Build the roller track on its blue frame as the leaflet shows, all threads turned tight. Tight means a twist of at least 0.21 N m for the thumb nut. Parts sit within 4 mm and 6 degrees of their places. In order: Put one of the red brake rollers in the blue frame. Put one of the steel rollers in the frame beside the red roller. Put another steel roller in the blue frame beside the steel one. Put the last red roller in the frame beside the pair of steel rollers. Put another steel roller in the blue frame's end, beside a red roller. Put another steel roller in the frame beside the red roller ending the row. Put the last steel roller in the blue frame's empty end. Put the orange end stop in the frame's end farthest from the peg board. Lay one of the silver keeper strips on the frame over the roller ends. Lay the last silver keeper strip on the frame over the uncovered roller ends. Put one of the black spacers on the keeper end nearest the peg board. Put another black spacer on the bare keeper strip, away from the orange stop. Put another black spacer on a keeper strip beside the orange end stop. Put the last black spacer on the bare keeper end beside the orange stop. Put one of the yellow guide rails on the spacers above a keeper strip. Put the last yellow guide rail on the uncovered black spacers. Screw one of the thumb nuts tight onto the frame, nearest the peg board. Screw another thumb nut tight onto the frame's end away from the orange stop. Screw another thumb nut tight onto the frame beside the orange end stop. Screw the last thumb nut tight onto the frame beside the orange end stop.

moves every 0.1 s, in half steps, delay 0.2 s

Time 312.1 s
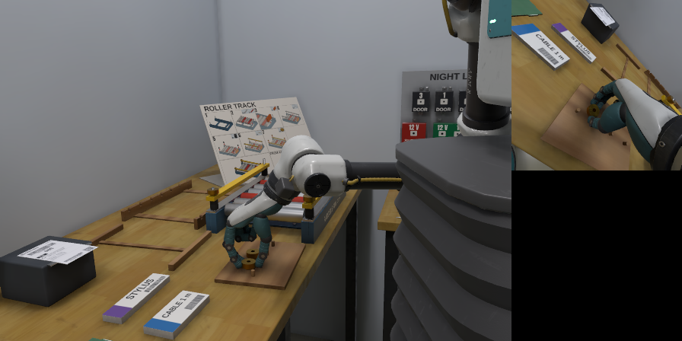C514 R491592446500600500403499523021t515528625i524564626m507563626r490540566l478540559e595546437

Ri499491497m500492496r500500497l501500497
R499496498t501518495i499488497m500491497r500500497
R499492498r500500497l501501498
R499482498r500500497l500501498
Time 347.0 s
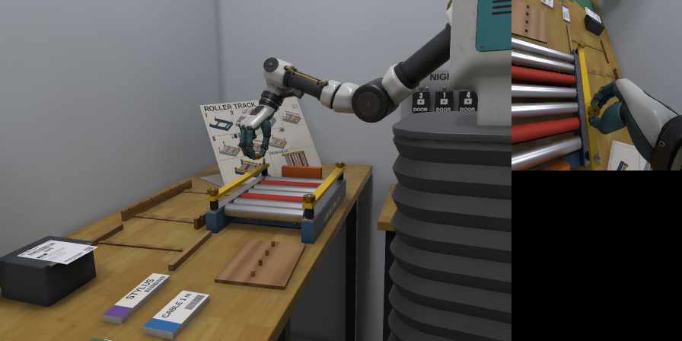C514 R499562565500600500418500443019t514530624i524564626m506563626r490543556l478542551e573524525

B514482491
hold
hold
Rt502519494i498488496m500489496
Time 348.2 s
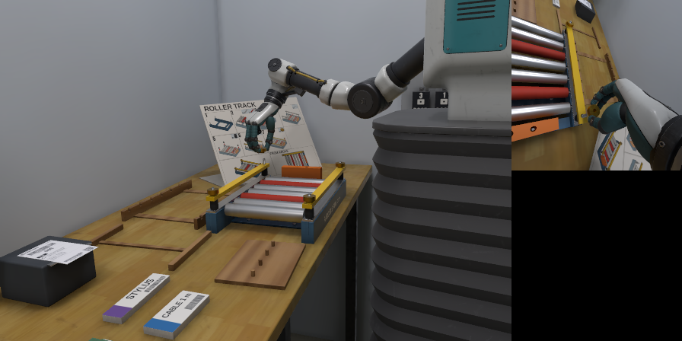C514 R502562585500600500415500447019t514529624i524564625m506563626r490543556l478542551e574524542

R506510500
R510522502
R511518501
hold
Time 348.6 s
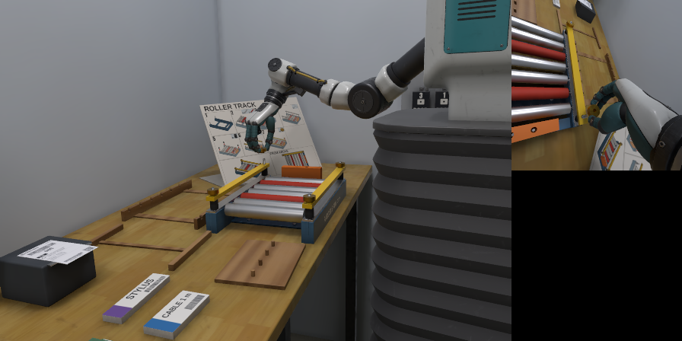C514 R503563584500600501415500447019t514529624i524564625m506563626r490543556l478542551e575524542

R502496499500500500500
R500496497
hold
R500498497
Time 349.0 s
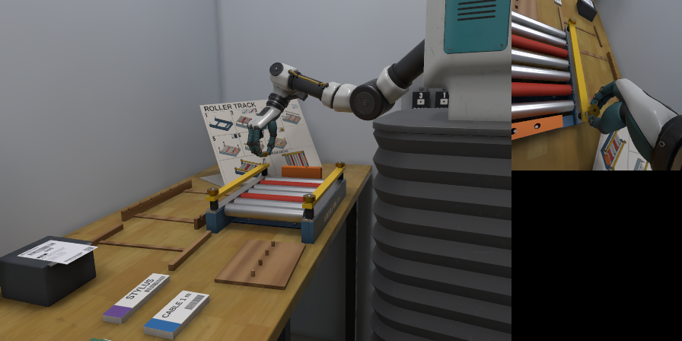C514 R504565585500600500415500447019t514529624i524564625m506563626r490543556l478542551e576525542

R500504497
R500508497
R500508497
R500506497
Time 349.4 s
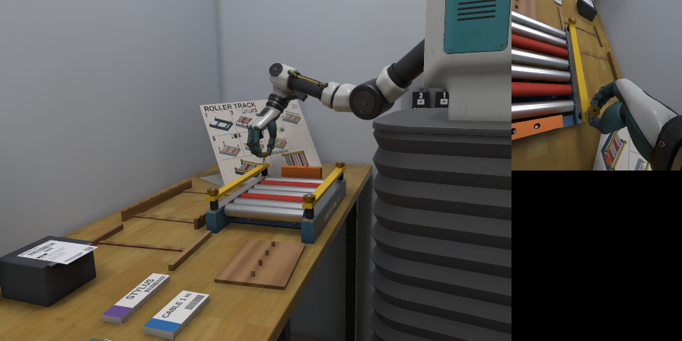C514 R504566585500600500415500447019t514529624i524564625m506563626r490543556l478542551e575524542

hold
hold
hold
R502500499t503520494m500490496
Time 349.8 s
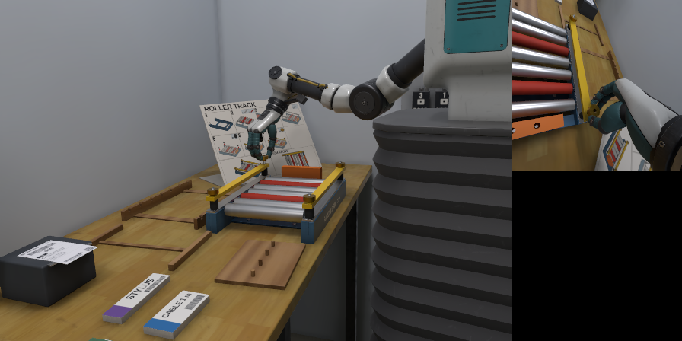C514 R503568585500600500415500447019t514529624i524564625m506563626r490543556l478542551e575525542

R502506499
R502508499
R502508496499506498500
R502504496499538498500
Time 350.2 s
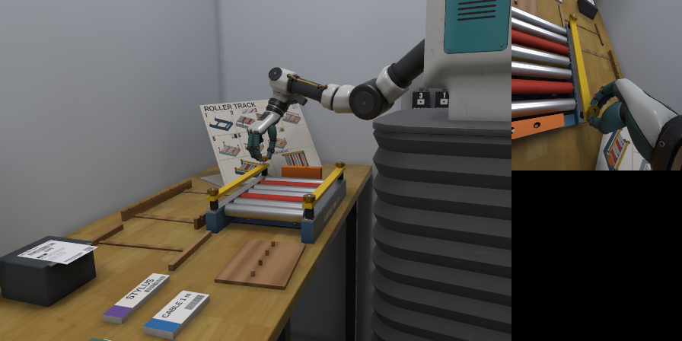C514 R503569585500600500415500447019t515529624i524564625m506562626r490543556l478542551e575524542

R502500496500572500500
R503500495500596500500
R502500496500608500500
R502500496500618500500
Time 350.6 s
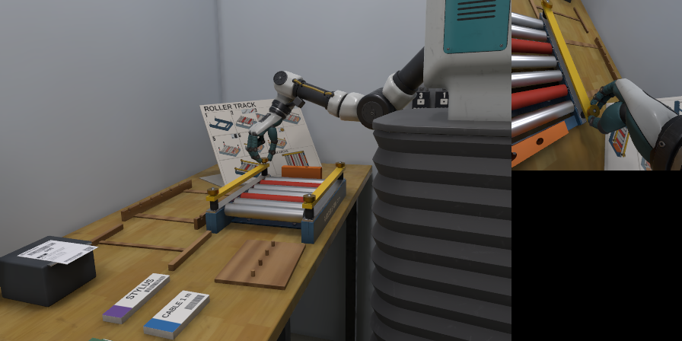C514 R503570585500600500401500486019t514529624i524563625m506563626r490543556l478542551e582534536

R500500494500620500500
R500500494502620499500
R500500494502618499500
R500500494502596499500
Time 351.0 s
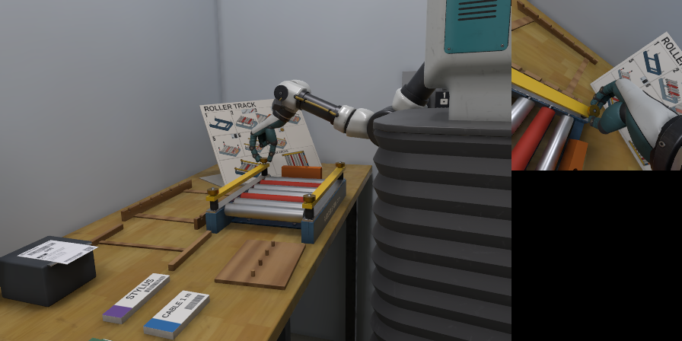C514 R504570585500600499416500554019t514529624i524563625m506563626r490543556l478542551e582541523

R500498494502552499500
Rt505520493
hold
hold
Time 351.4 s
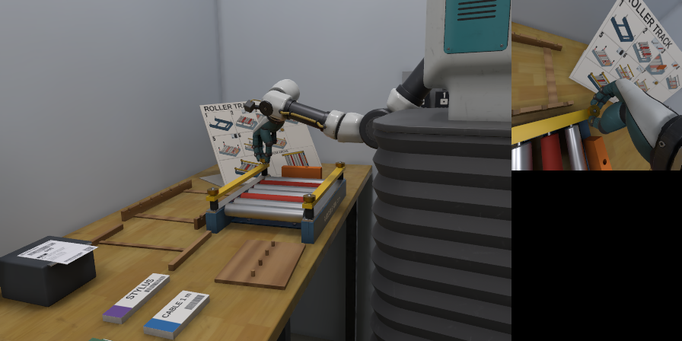C514 R504570585500600500456500590019t513529624i524563625m506563626r490543556l478542551e574540513

Rt502511497i499494498m500494498
Rt499501500i500499500m500499500
Rt499498500i500502500m500502500
Rt499496500i500504500m500504500
Rt500492500i500508500m500509500r500499502l500499501
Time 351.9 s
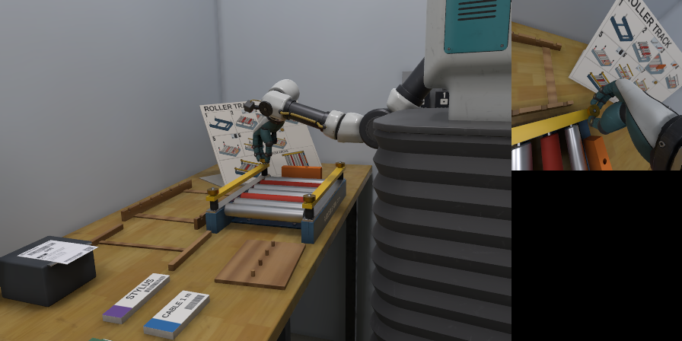C514 R504570585500600500456500590022t514528624i524565626m506564626r490543556l478542551e574540513

Rt501494500i500508500m500509499r500498504l500499504
Ri500504500r500497505l500499503
Rm500501500r500499506l501499505
R491496505501498502500m500499500
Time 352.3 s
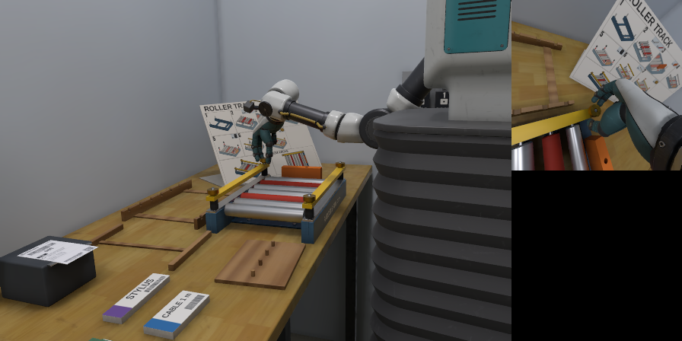C514 R503570584500600500456501590037t514521624i524573626m506574625r490541559l478540554e574540513

R470494515505490503500r500501503l500500503
R458494525507482505500r500500502l500500502
R463494531504478502500r500500502
R480496538503478500500t501507500
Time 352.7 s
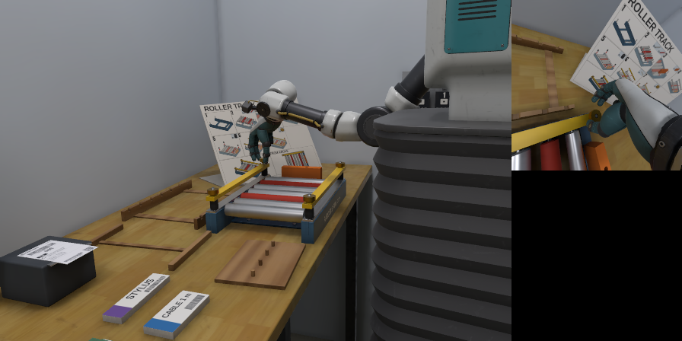C514 R499570587499600502450498587043t515515625i524573625m506573625r490541564l478540558e572538515

R502496540501478502500t498510500r500499501l501500501
R524498532501478502500t495509499
R540496513503478500500t492506499
R541498486500478500500t493500499l500499501
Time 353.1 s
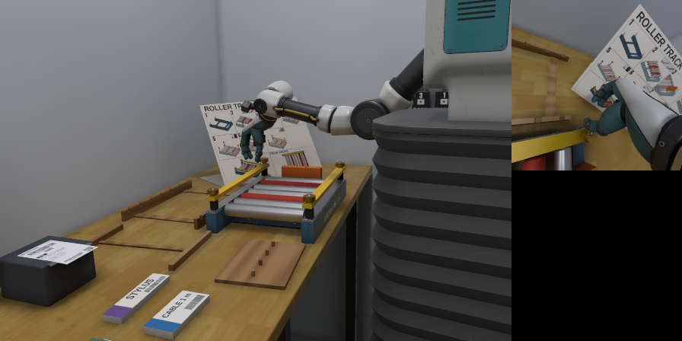C514 R496570594498600502439497579035t521523625i524573625m506573625r490540566l479540559e571535521

R528496465500478500500t499497500
R508496454500478500500
R485496455500478500500t502497501
R466498463500478500500t503497501
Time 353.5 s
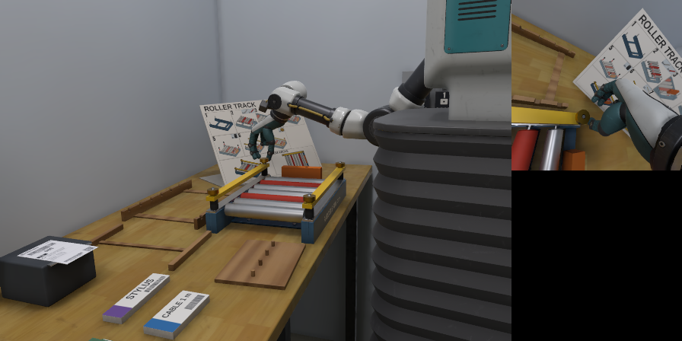C514 R503570590498600502426497568034t512523624i524573625m506573625r490540566l479539560e579541521

R453498479500478500500t506500501
R453496500498478501500t508505500
R463496524498478501500t507511499
R483496538501480502500t502513499
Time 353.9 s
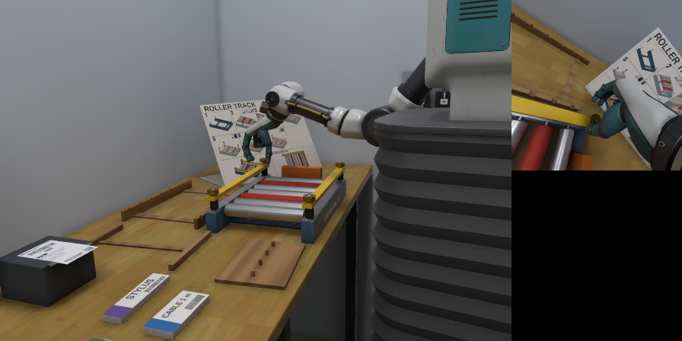C514 R497570585498600502418497557047t514511625i524573625m506573625r490540566l478539560e577540519

R506496542501480502500t498512499
R529496528500478500500t494506499
R542496506500478500500t494501499
R539496480501478502500t496497500
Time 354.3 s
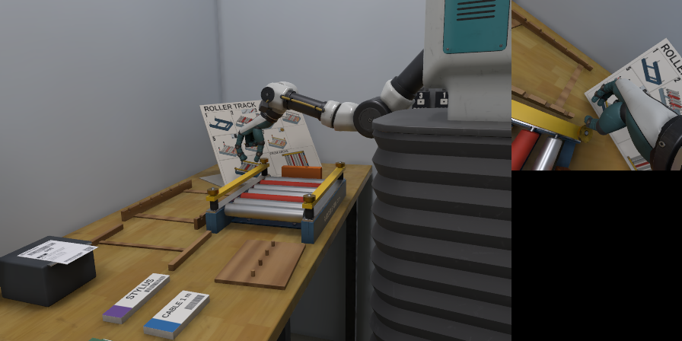C514 R495570592497600501409497542031t519527624i524573625m506573625r490540566l479539560e576535529

R525496461501478502500t498495501
R504498452500478500500t500493501
R481498450499478498500t503494501
R465498462497480500500t506497501
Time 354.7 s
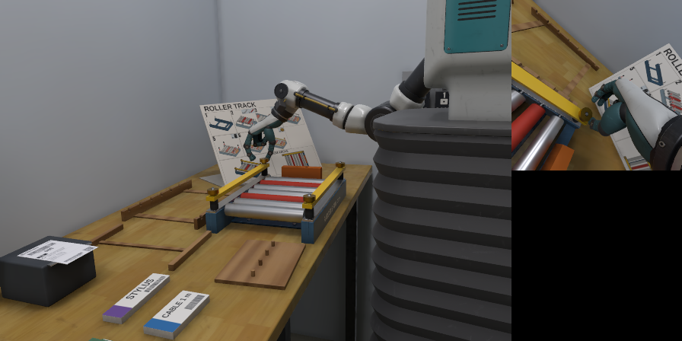C514 R501570589496600501405496530033t511524624i524573625m506573625r490540566l479539560e582538529

R453496482498480501500t508503501
R454496505500480503500t506509500
R467496526501478502500t502514499
R490496540500478500500t497513499
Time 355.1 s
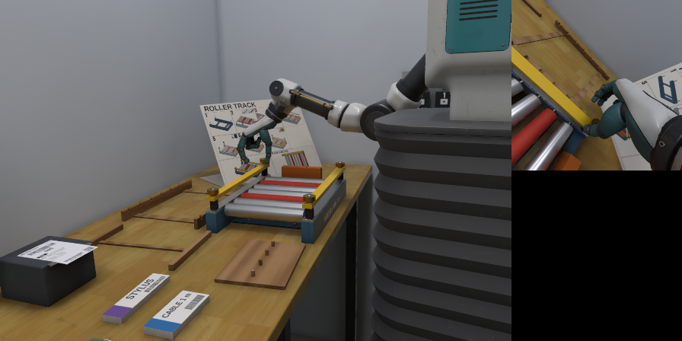C514 R494571583497600500401497513046t520512625i524573625m506573625r490540566l479539560e576535528

R515496540500478500500t494508499
R533496524500480500500t493502500
R543496498501478502500t496498500
R536494475501478502500t498495500
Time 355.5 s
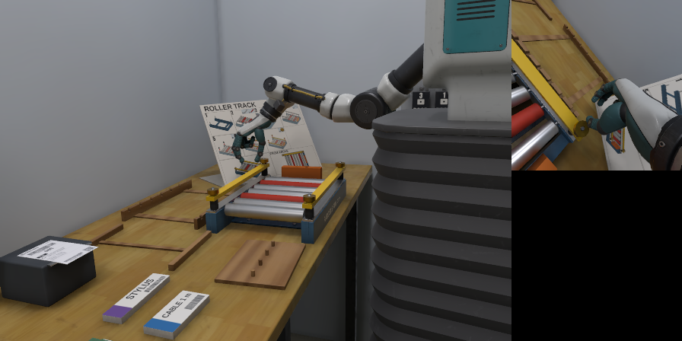C514 R495571590497600499400497498031t517527624i524573625m506573625r490540566l478539560e576530536

R525496458500478500500t500494501
R504496449499480498500t503494501
R481498450499480498500t507497501
R463498463498478501500t509502500
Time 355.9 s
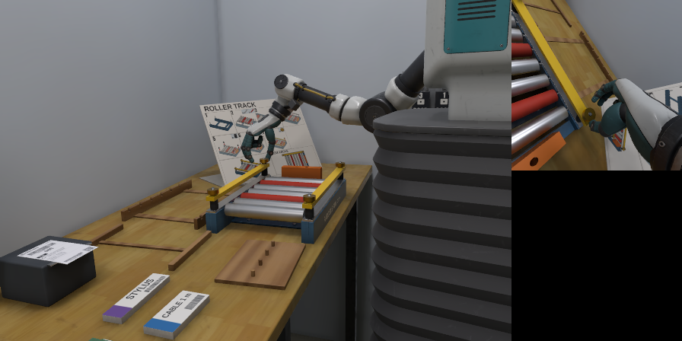C514 R501570585497600500401497484038t509520624i524573625m506573625r490540566l479539560e580533536

R453498485498478501500t508509500
R455496509500478500500t503514499
R472496529500480500500t497514499
R497496539501480502500t494509499
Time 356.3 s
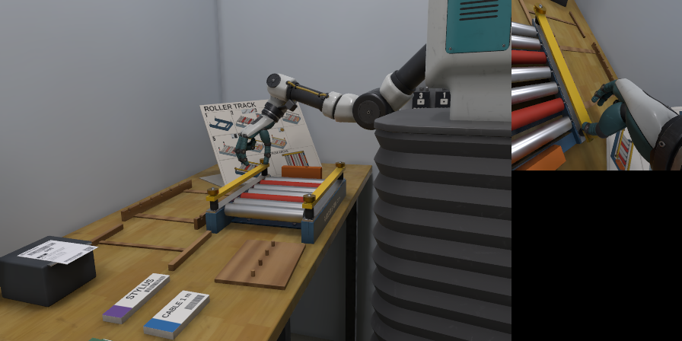C514 R495571579497600498405497470043t523514625i524573625m506573625r490540566l479539560e575530534

R523496536501480502500t494502499
R541494518500478500500t495498500
R550494491500478500500t497496500
R546494480500482500500t499495501
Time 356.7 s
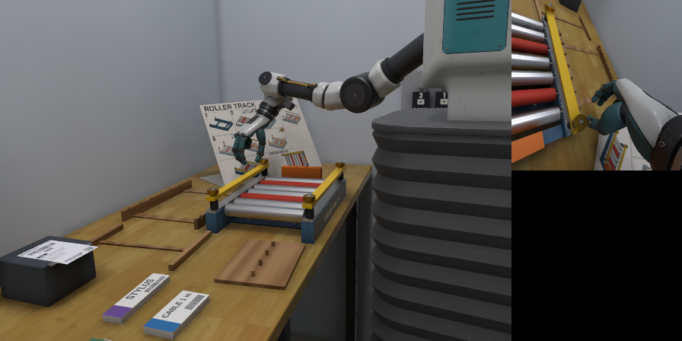C514 R496571587497600498411497454031t515526623i524573625m506573625r490540566l479539560e570520542

R535496486498490501500t502495501
R521494498t504497501
Rt502499500
R503496500t501500500
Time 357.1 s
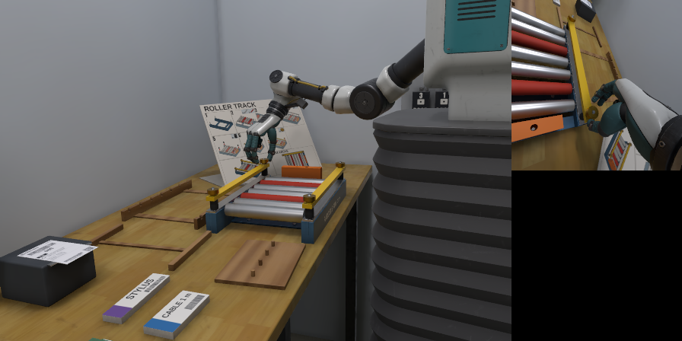C514 R503570585496600498415496447037t514521624i524573625m506573625r490540566l479539560e576524542

R500496497t500501500
hold
R500496494
R491496477
R478498456502500499500
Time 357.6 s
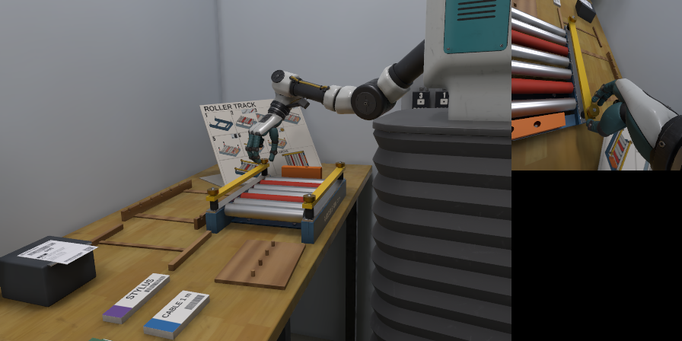C514 R504570585496600497415496447037t515521624i524573625m506573625r490540566l479539560e577525543

R467498452
R459498461
R453498488t500510499
R454498510t496513499
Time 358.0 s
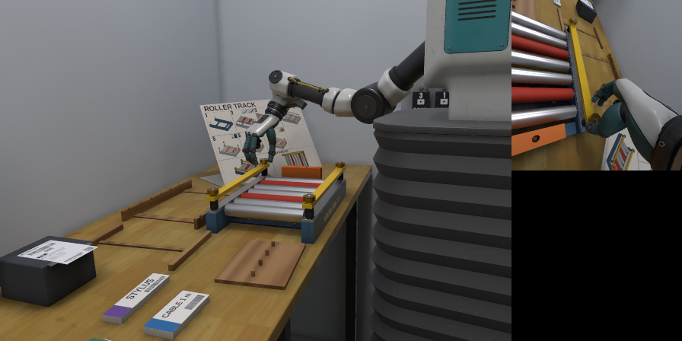C514 R500570579498600498415497447046t517512625i524573625m506573625r490540566l479539560e574527538

R470496536t492510499
R493496545t491504499
R521496537t498498500
R538494520t501497500
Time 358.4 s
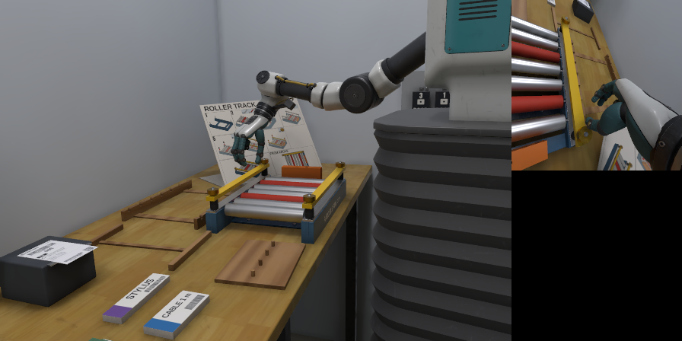C514 R492571580497600498415497447033t516524624i524573625m506573625r490540566l479539560e567519540

R543496495t502496501
R539496475
R523496457
R504498446t506501500
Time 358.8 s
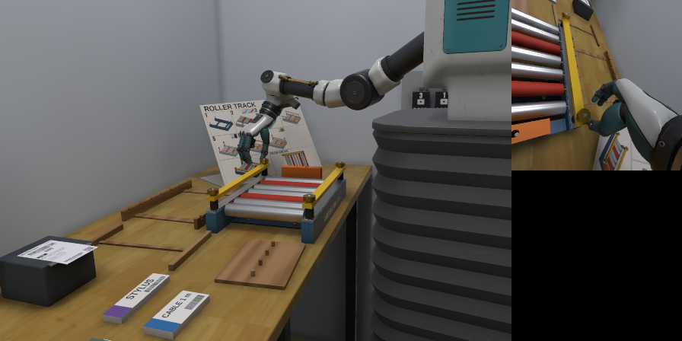C514 R499571585497600498415496447036t511522624i524573625m506573625r490540566l479539560e573523542

R477498451t507504500
R459498470t506509499
R450496500t502510499
R460496526t498510499
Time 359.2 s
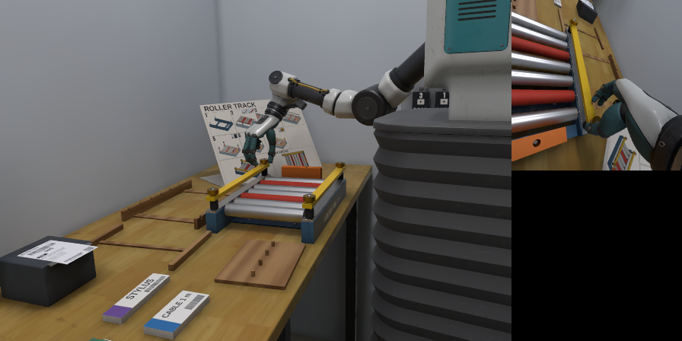C514 R500571578497600498415497447044t516514625i524573625m506573625r490540566l479539560e575528538

R481494542t495506499
R506496545t496501500
R530494529t497497500
R542494509t498496501
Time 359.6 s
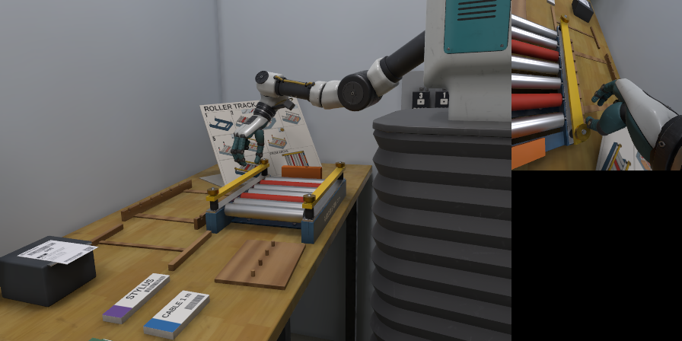C514 R493571583498600497415497447032t517526624i524573625m506573625r490540566l479539560e566515542

R541496481
R533496462t501497501
R514498449t504498500
R489498447t507502500
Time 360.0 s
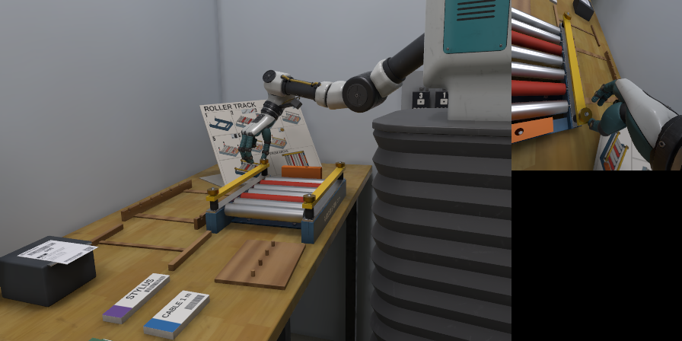C514 R500570585497600498415496447037t510521624i524573625m506573625r490540566l479539560e575524541

R465498462t507506499
R450496485t504509499
R452496514t500510499
R466496537t497507499
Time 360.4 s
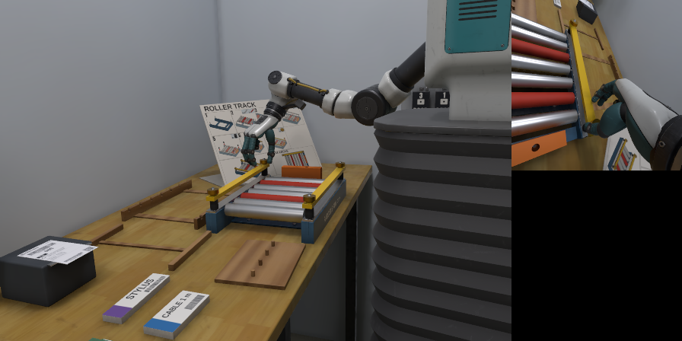C514 R498571577497600498415497447042t519516625i524573625m506573625r490540566l479539560e572526537

R496496545t496502500
R521494537t497499500
R538494517t498497501
R543494495
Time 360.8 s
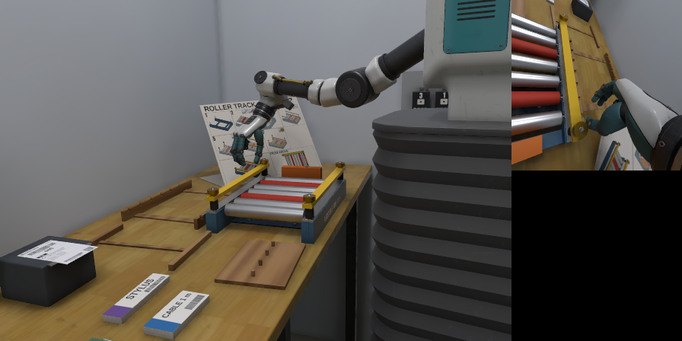C514 R493571584497600498415496447033t516524624i524573625m506573625r490540566l479539560e567515543

R538498470
R525498455t503499500
R500498448
R477496451t507504500
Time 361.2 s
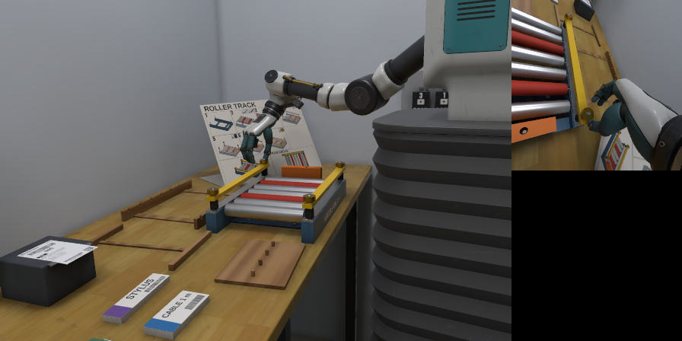C514 R500570585497600498415496447037t511520625i524573625m506573625r490540566l479539560e574523542

R457496474t505507499
R448496500t502510499
R460494526t498508499
R479496544t495504500
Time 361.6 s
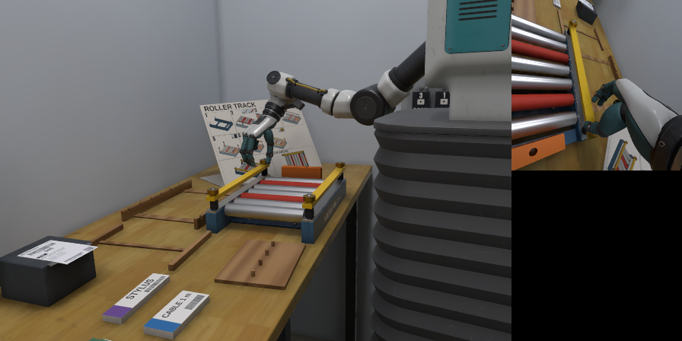C514 R497571577497600498415496447039t520519624i524573625m506573625r490540566l479539560e570524538

R508496543t497500500
R530494532t498498500
R545496509t498497500
R546496487
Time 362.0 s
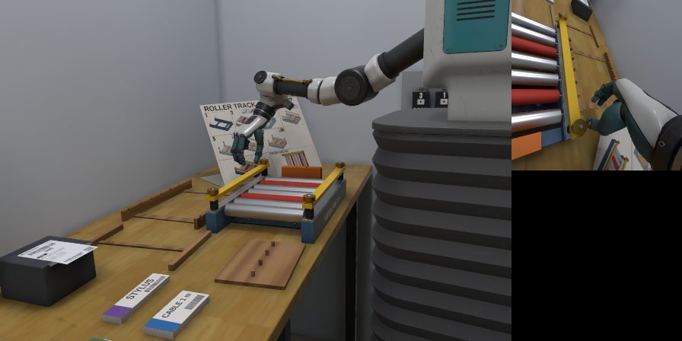C514 R494571585497600497415496447034t516524624i524573625m506573625r490540566l479539560e567515543

R542496485
R530496493498500501500t503499501
R514496501
R506498500t501500500
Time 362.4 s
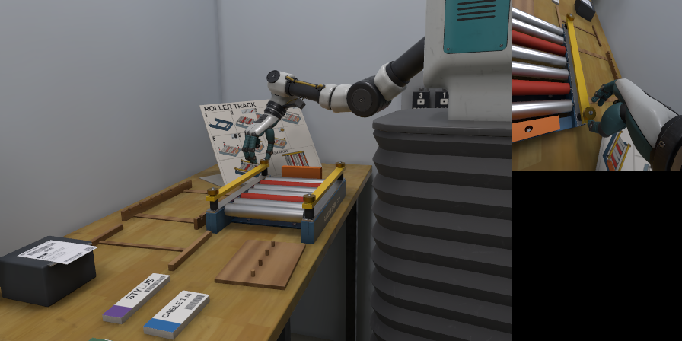C514 R502571585497600498415496447037t513521624i524573625m506573625r490540566l479539560e575524542

hold
hold
hold
Rt500511500i500489500m500490500
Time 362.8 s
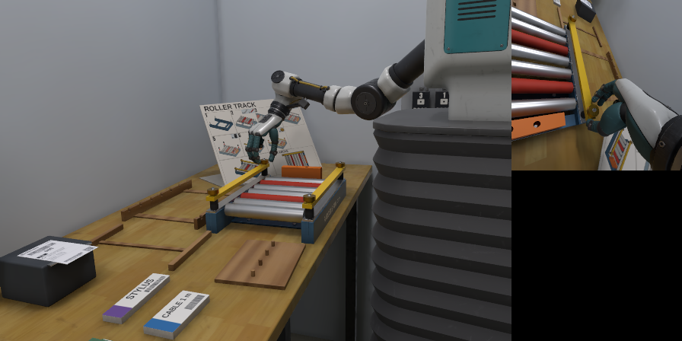C514 R504571585496600497415495447037t515521624i524573625m506573625r490540566l479539560e577525543

Rt500512500i500487500m500488500
Rt500511500i500491500m500489500
Rt501507497i499496498m500498498l500501499
Rt502521492i498490496m500493496r500500497l501500497
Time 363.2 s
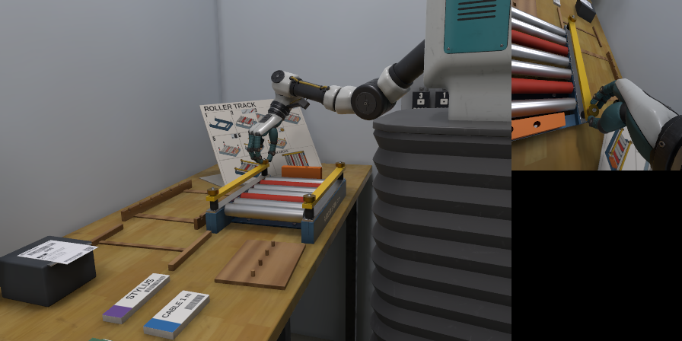C514 R504571585496600497415495447021t515529625i525565626m506564626r490540566l479539560e577525543

Rt503526489i497487494m499491494l501500497
R500496497500516500500t503523492i498488496m499491496r500500497l501501497
R502496496500548500500t503524491i498485495m500489496r500500497l501501497
R502496496500574500500t504529488i497482494m500487495r500500497
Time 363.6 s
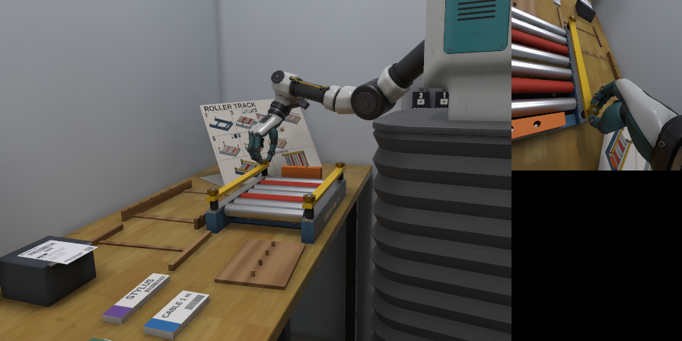C514 R504571586496600497415496448018t515531623i524565625m506563624r490540563l479539557e577525543

R500496494500586500500t506532486i497481494m500485494r500500497l500500498
R500496494502590499500t507527489i497485495m499487494r500501497l500500498
R500496494502590499500l500500498
R500496494500592500500t510531487i496484494m499485493r500501498l500501498
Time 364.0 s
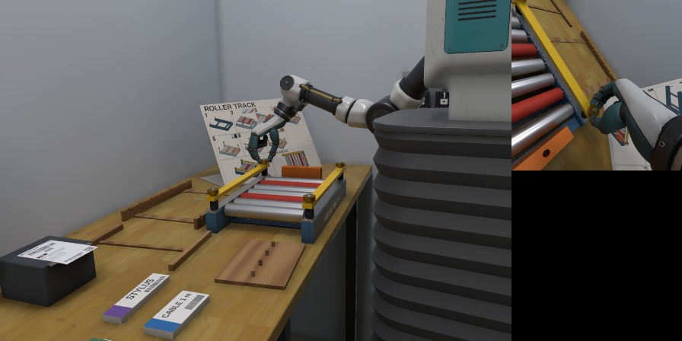C514 R504571585496600500400496504017t511531623i525563625m507564625r490540559l479540554e585538532

R499496496500592500500t512534484i496482493m499483492r500501498
R500496497502592499500l500501499
R500496497502592499500t515534484r500501499l500501499
R500496497502592499500t517534485r499501499
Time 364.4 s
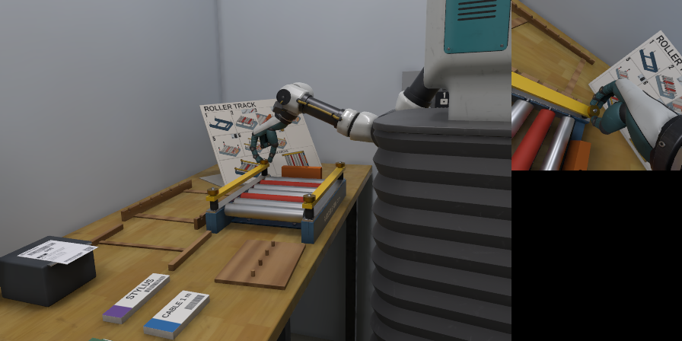C514 R504571585496600501417496556017t508531623i524562625m506564625r490541557l478541552e584543521

R499494496502592499500t519532485
R500494497502580499500t520532486i496484494r500502499
R503494500502548499500t518530487i496486495
hold
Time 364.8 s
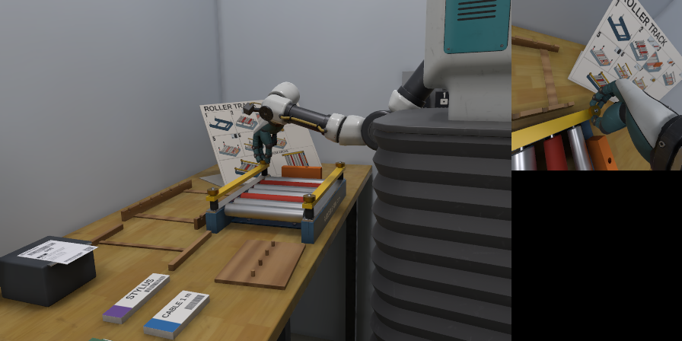C514 R503571584498600503466496594016t508533623i525560625m506566625r490542556l478542551e575541511

Rt519529487i496488495
Rt520529488m499482492
Rt516524491i496489496m499484494
Rt507511498i498495499m500493498
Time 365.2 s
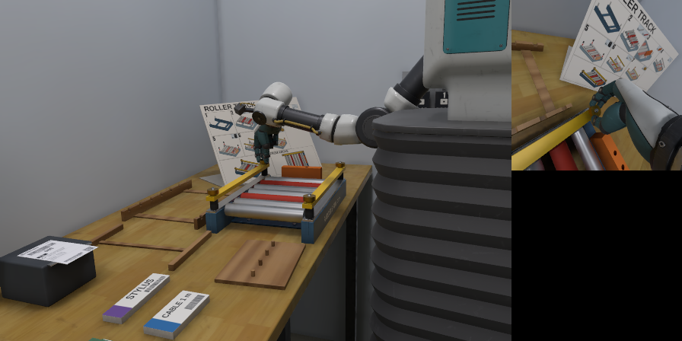C514 R503571584498600504478496597016t508532623i525560625m506566625r490543556l478542551e571539509

Rt499500500i500501500m501501500
Rt499498500i500503500m501503500
Rt500496499i500505499m500504499
Rt503488500i500513500m500511500r500498504l501498502
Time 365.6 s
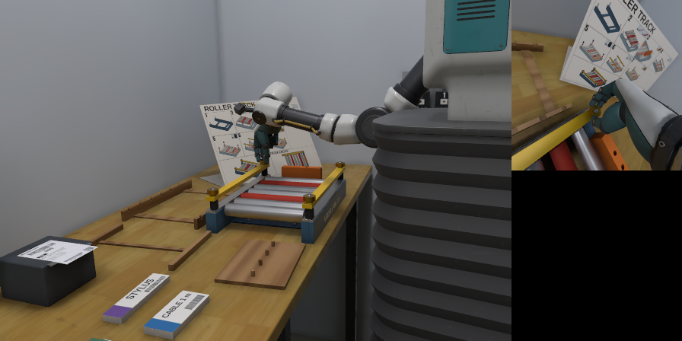C514 R503571584498600504478496598019t508530623i526561625m506568626r490543556l478542551e571539509

Rt505488501i499513500m500506500r500499503l501497503
Rt505493501i498508500m500502500r500498507l500498505
Rt504498501i498501500r500499504
R500484497r500500504l500499503
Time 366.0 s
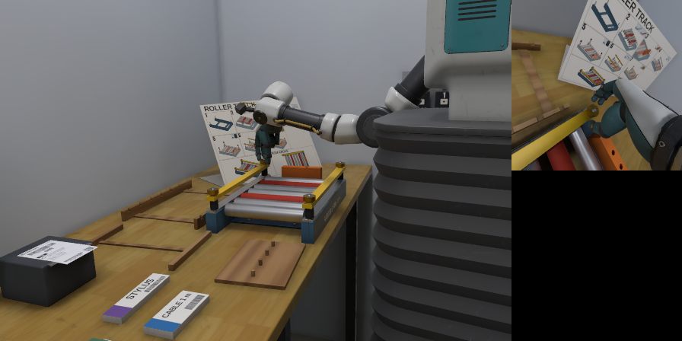C514 R504571585499600504479496598042t512519624i525576625m506575625r490542560l479539554e571539510

R500466497r500500502l501500502
R503440495t501501500r500500502
R507424489l500500502
R511412482r500500502
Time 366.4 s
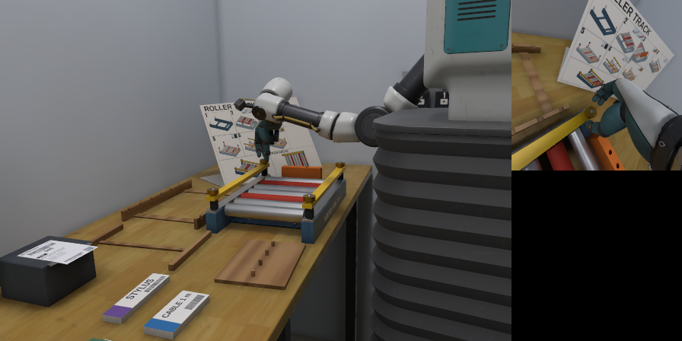C514 R504567584499600504479496598041t514519624i523574625m506574625r490541564l479539557e571539510

R518410474r500499501
R519420470r500499501l500501501
R518436474
R510460484
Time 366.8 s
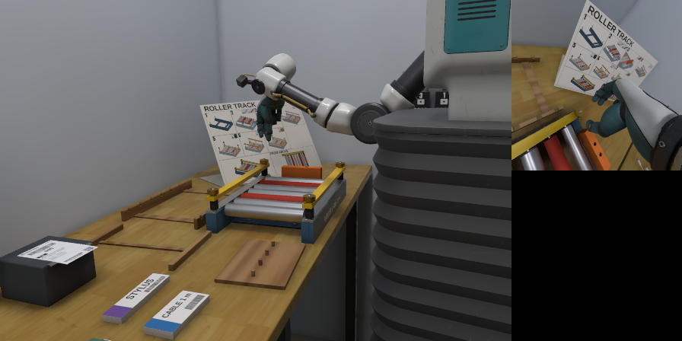C514 R507548580499600504479496598040t515519624i523574625m506574625r490540566l478539559e567536508

R504480492
hold
hold
hold
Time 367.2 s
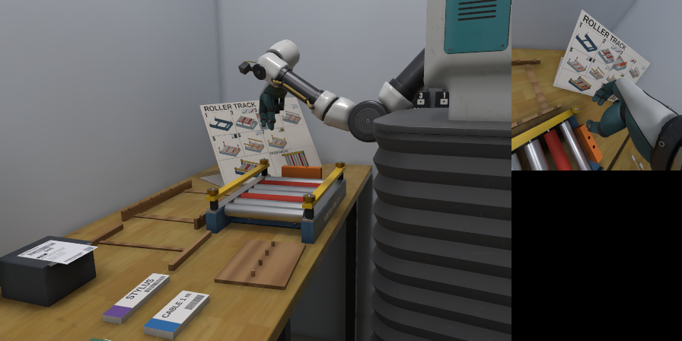C514 R508543578499600504479496598040t515519624i523574625m506574625r490540566l478539560e566536507

hold
hold
hold
hold
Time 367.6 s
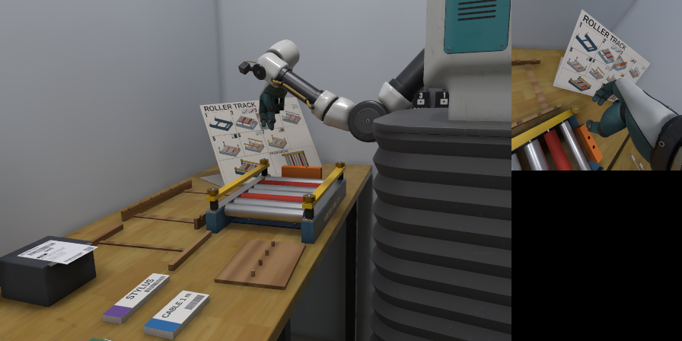C514 R508543578499600504479496598040t515519624i523574625m506574625r490540566l478539560e566535507

hold
hold
hold
hold
